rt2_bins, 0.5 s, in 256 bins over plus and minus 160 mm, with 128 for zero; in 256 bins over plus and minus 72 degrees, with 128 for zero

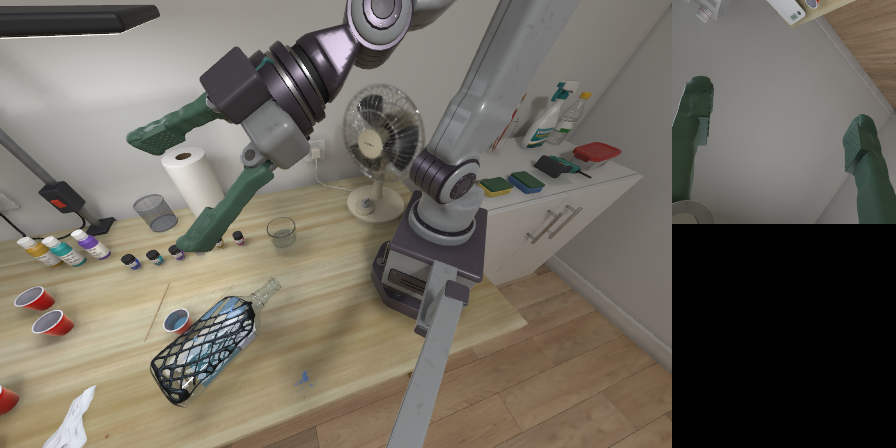R 244 310 427, 56 67 -48, -82 39 -41, 100. Camera 38 388 548, 32 -62 -71, -89 -46 0

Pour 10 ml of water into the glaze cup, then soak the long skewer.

0 133 118 116 120 124 129 0
